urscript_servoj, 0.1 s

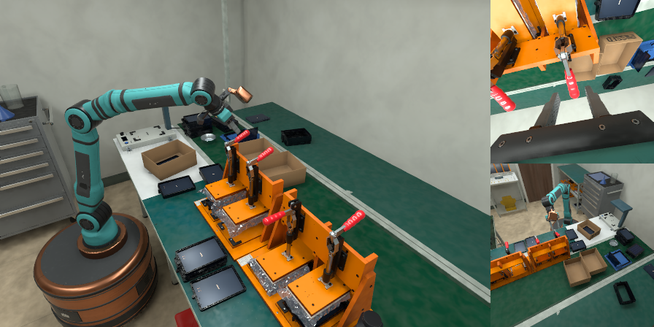R joints 39 8 73 23 73 -42, 704 -422 416, 57 1 -82, -2 100 0, 48. Base. Camera 168 -1445 967, 42 73 -54, 86 -51 -1
servoj([0.6879, 0.1445, 1.2670, 0.3972, 1.2666, -0.7378])
rq_move(143)
set_base([0.000, 0.000, 0.0000])

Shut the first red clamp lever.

servoj([0.6376, 0.2077, 1.2392, 0.3850, 1.2086, -0.7064])
